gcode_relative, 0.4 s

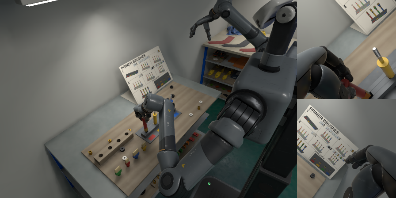R 465 -393 427, 0 0 -100, 100 0 0, 96, tips 17 -13 122, 29 106 123, 6 107 125, -18 107 121. L 517 148 144, 0 0 -100, -96 27 0, 11, tips 17 -32 123, 25 -58 124, 6 -61 125, -13 -41 57. Camera 38 711 875, 48 -61 -63, -81 -58 -6

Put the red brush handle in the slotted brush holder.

T2 G91 G1 X-1.1 Y-2.5 Z-1.0 A-0.2 B0.3 C0.1 S0.0
T2 M100 (thumb) -0.2 5.1 1.1
T2 M100 (index) 0.0 -2.5 0.9
T2 M100 (middle) 0.0 -1.7 0.7
T2 M100 (ring) -0.2 -2.1 -1.1
